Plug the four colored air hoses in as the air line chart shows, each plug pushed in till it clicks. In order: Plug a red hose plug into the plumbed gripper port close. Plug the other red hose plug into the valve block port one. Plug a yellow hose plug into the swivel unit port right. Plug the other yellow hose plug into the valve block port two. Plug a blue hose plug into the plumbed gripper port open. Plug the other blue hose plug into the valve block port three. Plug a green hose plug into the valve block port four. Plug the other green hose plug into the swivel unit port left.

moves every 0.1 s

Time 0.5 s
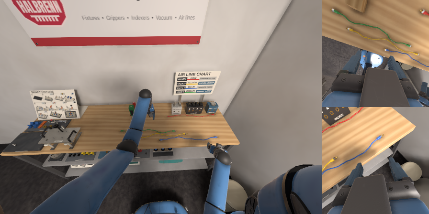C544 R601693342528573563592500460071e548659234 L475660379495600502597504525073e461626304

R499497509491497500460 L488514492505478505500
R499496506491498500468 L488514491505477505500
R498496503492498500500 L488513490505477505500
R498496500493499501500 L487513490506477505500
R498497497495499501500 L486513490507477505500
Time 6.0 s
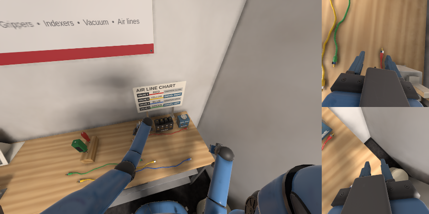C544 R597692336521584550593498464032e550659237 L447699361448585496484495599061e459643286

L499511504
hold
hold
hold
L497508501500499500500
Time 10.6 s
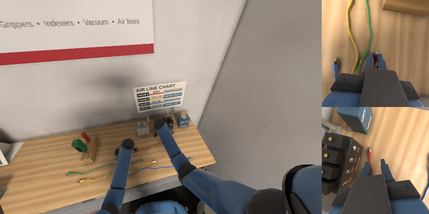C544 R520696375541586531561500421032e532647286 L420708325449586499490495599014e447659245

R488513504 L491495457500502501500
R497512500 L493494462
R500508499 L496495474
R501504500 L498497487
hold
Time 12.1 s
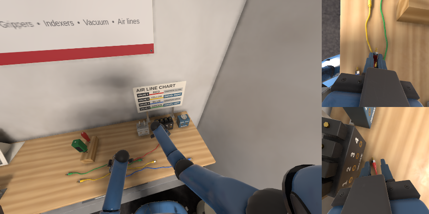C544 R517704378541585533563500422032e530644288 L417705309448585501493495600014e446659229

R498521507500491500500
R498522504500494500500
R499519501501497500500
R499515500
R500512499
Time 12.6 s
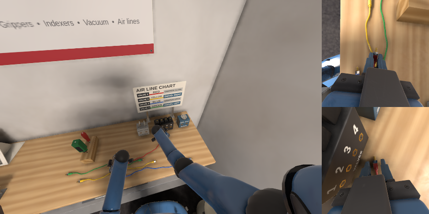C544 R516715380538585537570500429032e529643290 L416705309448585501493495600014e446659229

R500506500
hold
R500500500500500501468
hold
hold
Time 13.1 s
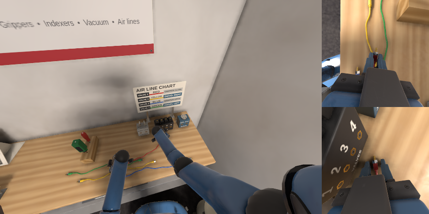C544 R516717380537585537570501429028e529643291 L416705309448585501493495600014e446659229

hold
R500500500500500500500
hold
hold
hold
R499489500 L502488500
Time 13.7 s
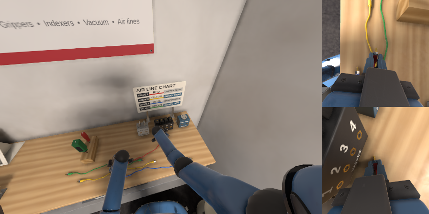C544 R516716380537585537570500428014e529643291 L417705309448585500493495600014e446659229

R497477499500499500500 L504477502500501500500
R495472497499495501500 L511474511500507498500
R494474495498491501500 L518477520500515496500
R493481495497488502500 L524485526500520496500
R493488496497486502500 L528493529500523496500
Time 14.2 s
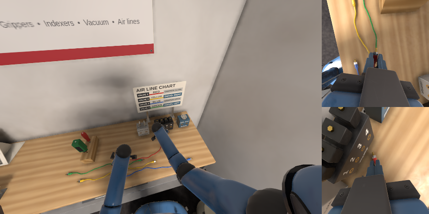C544 R512703378529587539580500440000e532647285 L426694318454588512517495598014e446659233

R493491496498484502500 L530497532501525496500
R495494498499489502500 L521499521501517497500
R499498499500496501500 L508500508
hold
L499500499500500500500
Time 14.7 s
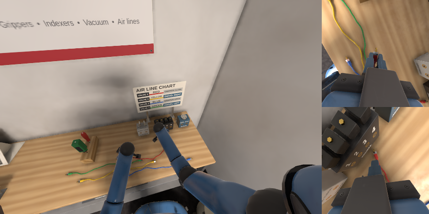C544 R511701377522588542587501451000e534649282 L433694326460589522536493593014e446660236

hold
R500500500
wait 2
R501500500500500500532
R502502503501498499500
R504505506502496499500
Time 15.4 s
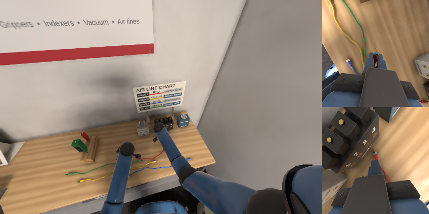C544 R511702378522588542587501451000e534649282 L433694325460589522536494593014e446660236

R506508509502494499500
R507511511502493498500
R507512511503493498500
R506513510503493499500
R504515506502495499500
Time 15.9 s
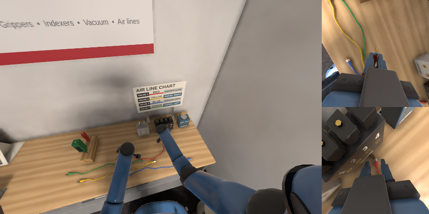C544 R514707383519585548593500462032e536649282 L433694325460589522536494593014e446660235

R502514503
R500513501
R500512500
R500510500
R500507500
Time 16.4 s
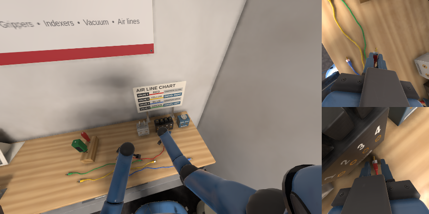C544 R515716384519585550594500465032e536649284 L433694325460589522536494593014e446660236

hold
hold
R500500500500500500468
hold
hold
hold
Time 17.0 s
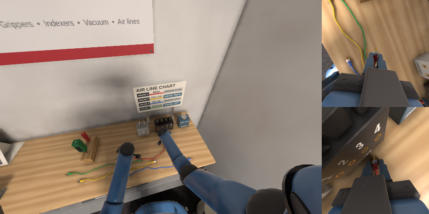C544 R515717384519585550594500465018e536648284 L433694325460589522536494593014e446660236

hold
hold
hold
hold
R499493499 L508499508500506499500
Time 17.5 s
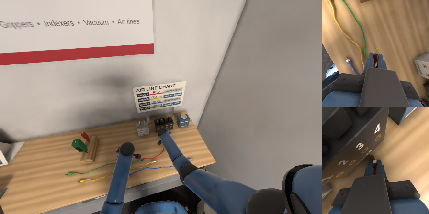C544 R515716385519585550594500465013e536648284 L433694325460589522536494593014e446660236

R499486498 L516499516501513499500
R498479498 L524499524501519499500
R498476496499499500500 L529498529502523499500
R497479487497495500500 L533497532502525499500
R495482477495491501500 L534498533503525499500
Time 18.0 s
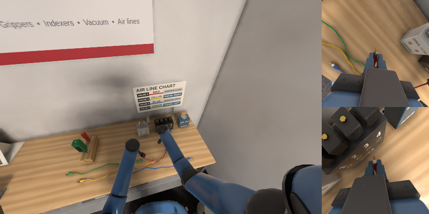C544 R514705380516586548595500470013e537651280 L448693341474589538570491570014e447659242

R492483474495485502500 L534497534503525499500
R488482476496480503500 L535497533504525499500
R483482484500477503500 L535498532504523499500
R478482493503476504500 L535499532504521500500
R476486501505478505500 L532502533504518499500
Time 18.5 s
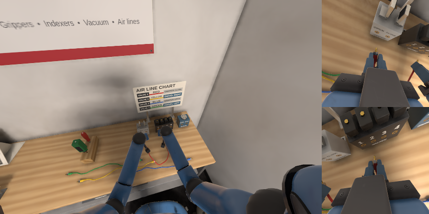C544 R505695371491587549599505510013e542655271 L467692359494586551593487533014e450658253

R476492506505481505500 L528507533504515498500
R484503510503489503500 L515511526502509499500
R493510513 L502513517
R498508508 L497508508
L498502502
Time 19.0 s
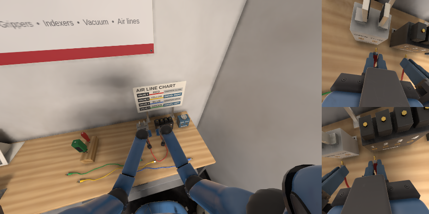C544 R499698376481585550597508523013e541654272 L473697369500585553596485523014e453656261

R500499499
hold
hold
hold
hold
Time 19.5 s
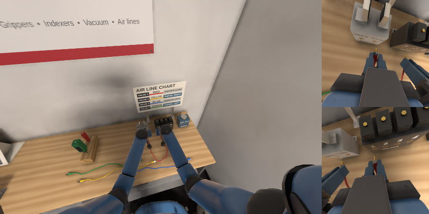C544 R499697376481584550597508523013e541654273 L472697369500585553596485523014e452656261

hold
hold
hold
hold
hold
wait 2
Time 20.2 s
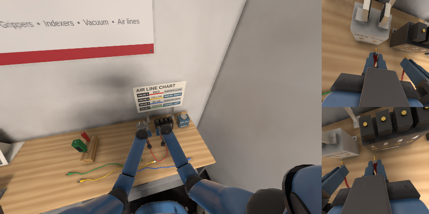C544 R499697376481584550597508523013e541654273 L472697369500585553596485523014e453656261

hold
R499510506 L498510505501499500500
R498519512500499500500 L496520510
R497519513 L496521512
R497514512 L497515512
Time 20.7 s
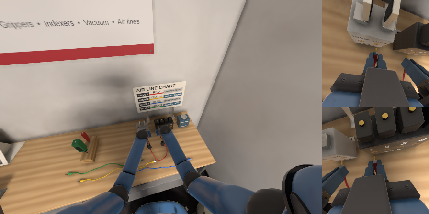C544 R498704380481585550597508524013e540652277 L471705374500584554596485524014e453655264

R498508509 L497508510
R498502506 L498501508
R498499505 L498498508
R499498506501500500500 L497498509
R499499507 L496498512502499500500
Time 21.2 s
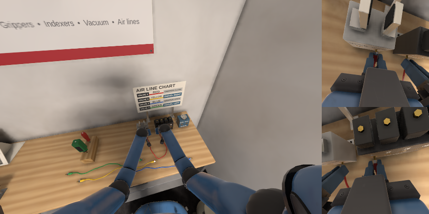C544 R497706384481584550597508524013e538650282 L470706379500585553596485523014e453653269

R498498509 L496497514
R498497513502501500500 L496497514503499501500
R497496515503501501500 L495496516
R497496514 L496497515
R497496515504500501500 L496496514504499501500
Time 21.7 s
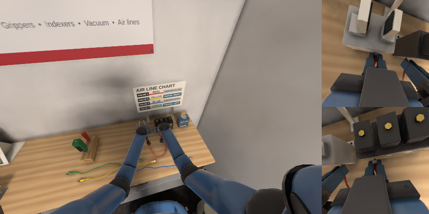C544 R496706387481585549597508524013e537649286 L469706381500585553596485524014e453652273

R497496516 L496495515
R497496517 L496495514
R497495514 L497496510
R498494513 L498498507503500500500
R499496507502501500500 L499499504501500500500
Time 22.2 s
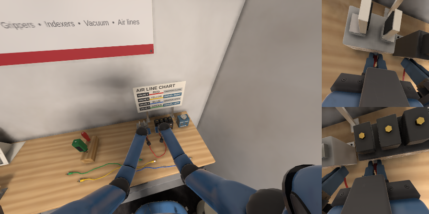C544 R496706388481585550597508524013e537649285 L469706381500585553596485523014e453652272

R500498501501500500500 L499500502
R501499500 L499500501
hold
R500499501
hold
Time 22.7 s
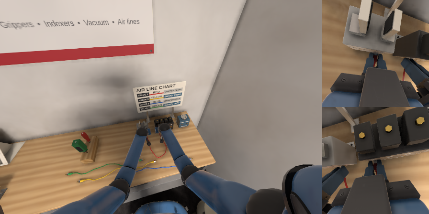C544 R496706386480584550597508524013e538649283 L470706379500584554596485523014e453653270

R500499501500500500515 L499500502500500500514
L500500501
hold
R500500500
R501499500 L500498499
R502492497 L502491496
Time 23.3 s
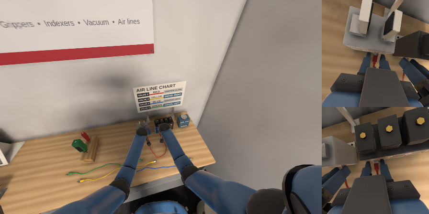C544 R496705386480584550597508524028e538649283 L470706379500584554596485523028e453653270

R502484492 L501484492500499500500
R500479485498503501500 L492479485500497500500
R497478480496507502500 L482478477499494500500
R494485476494511502500 L469486471498490500500
R492494476492515502504 L459494468498487500504
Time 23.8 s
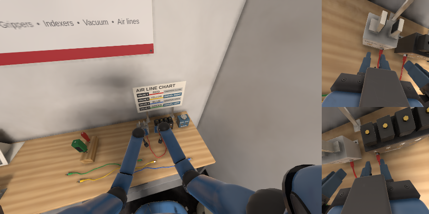C544 R495696378483586548598511514028e538652278 L462696370495585552594485532028e450656261

R492499476491517501500 L455499467498485500500
R493500477491517501500 L455500467497485500500
R493501477492518501500 L455500466497484500500
R493501477493518501500 L456500466497483501500
R493500476494518500500 L455500466497482501500
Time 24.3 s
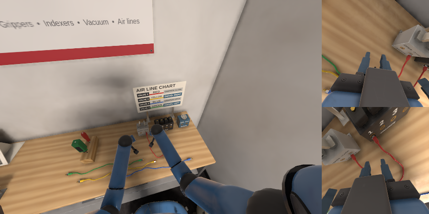C544 R491696365495593537597513479032e535652275 L438696351481587545580487558032e446659246

R494500476494519499500 L454499465497482501500
R493500477494519499500 L455500465497482502500
R493500477495519499500 L455500465497481502500
R493501477496519498500 L455500465497479502500
R494501476497519497500 L455500464497479502500
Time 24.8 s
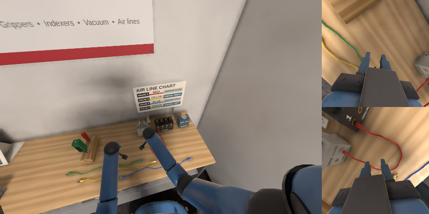C544 R488696353508595529584509447032e531652273 L416695334468589533558491581032e446660237

R494500476498520496500 L456500464497479502500
R493500476499520495500 L456499463497478502500
R493500476500520495500 L455499464497477502500
R493500476501520494500 L455500464498477502500
R494500476502519493500 L456500465498477502500
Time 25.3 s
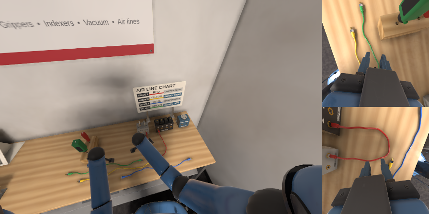C544 R484696340526594521559502419032e525650272 L391695314456589512521497598032e446660235

R495500475503519493500 L457500464498477502500
R495500475505519493500 L459501462498477502500
R497502477505517492500 L464505463498479502500
R501510482502511494500 L477512476499486502500
R504515489499505496500 L491517491499494501500
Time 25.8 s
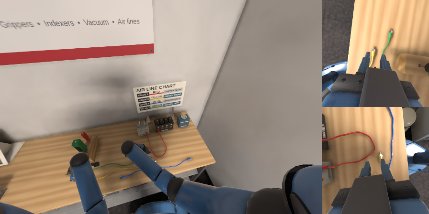C544 R482698326546588515528502404032e520649270 L370698294453588491479499598032e445660237

R504511495498502498500 L498512498
L500504500
hold
hold
hold
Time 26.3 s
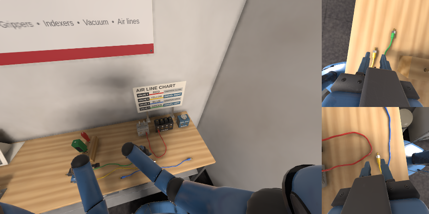C544 R483701325547587513526500403032e519649269 L369701294453587489478500598032e445660237

hold
R504508501500501500509 L498508500500499500500
R508516503500502500500 L497516499500498500500
R509522503500502501500 L496521499501497500500
R507523502500502501500 L497522499
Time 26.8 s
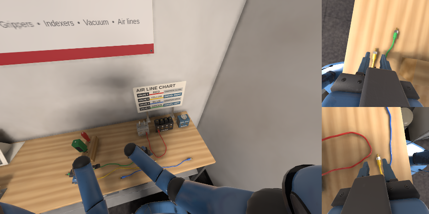C544 R485707326547587512524500403041e521649270 L368707293453587488476500597032e445660237

R505521500 L498520499500499500500
R502517500 L499517499
R500514499 L500513500
R500511499 L500510500
R500506500 L500505500
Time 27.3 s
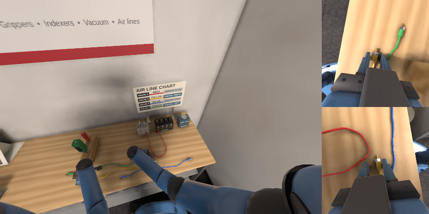C544 R487716326547587511523500403041e521649270 L367716293453587488475500597032e444659238

hold
L501500500
R500500500500500500460 L501500500500500500468
L500500500
hold
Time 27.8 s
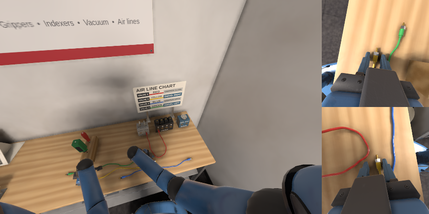C544 R487717326547587511523500403041e520649271 L367717293453587488475500597032e444660238

hold
hold
hold
hold
hold
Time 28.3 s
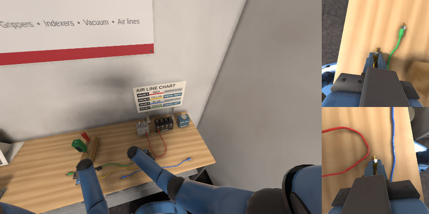C544 R487717326547587511523500403014e520649270 L367717293453587488475500597014e444660238

hold
hold
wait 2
R497488502501500500500 L501487501
R492474504501500501500 L502473504
R486463507502499502500 L504461507
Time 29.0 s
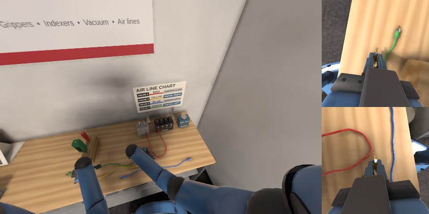C544 R484709327546588512523501403014e520649270 L368709294453587488475500597014e444659238

R483457511503497503500 L508455510
R487459516501495504500 L516457517500504500500
R496466519499493505500 L525464523500508499500
R508477521497489505500 L534474528501512499500
R517487521496487505500 L540484530502516499500
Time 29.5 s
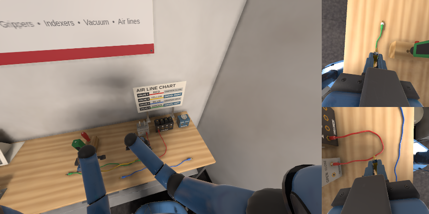C544 R482692335537591517535504406014e520648273 L379690304452588494486499599014e444659240

R522494520496486505500 L542492528502518498500
R525497518496486504500 L543497526502518498500
R526498517497486504500 L543500525502518498500
R526499517497485504500 L543501525502518498500
R527500517498485503500 L543501525502518498500
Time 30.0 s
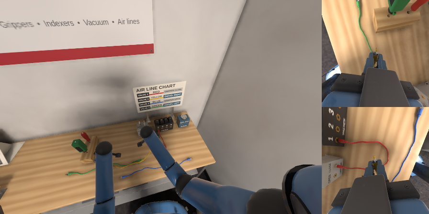C544 R495690346524595519559501419014e530651274 L402688319456589513520495598014e446660237

R528500517499485502500 L544501525502518498500
R529500517499484502500 L545502525502518497500
R530500519500484502500 L546502526502518497500
R531500519501484501500 L547502527503518498500
R531500519501484501500 L548502527503518498500
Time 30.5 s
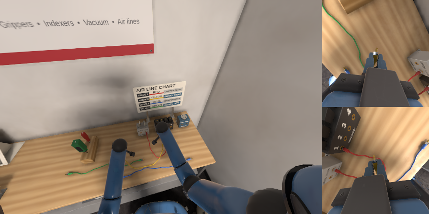C544 R513690357513596524582503443014e539654273 L430689334467589532554490584014e446659239

R531500519502484500500 L548502526502517497500
R532501519502485499500 L549502526502516497500
R533502518502485499500 L549502526503516497500
R532501518503485499500 L549503525503516497500
R532501518504485498500 L549503524502515497500
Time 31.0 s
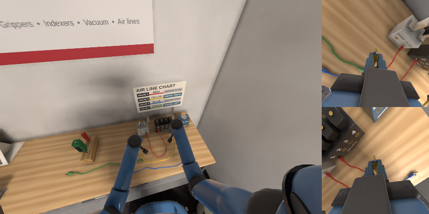C544 R531691367506595531595504470014e546654273 L457690348483589543576484563014e449659247

R532501518504485497500 L550502524502514498500
R532501518504485497500 L549502525502513498500
R532500519505485497500 L549502525502513498500
R532500520505485496500 L549502525502513498500
R532501519506485496500 L548502525503512499500
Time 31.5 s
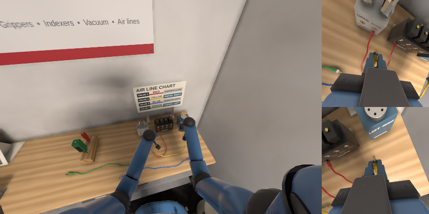C544 R549692378501592540600499499014e551654276 L484692362496587549589480542014e455656259

R533501519506485495500 L548502524503511499500
R534502519506486494500 L548501523502511499500
R534503520506487494500 L547502523502511499500
R531506520506488494500 L542505523502510499500
R517510519504493496500 L523510520
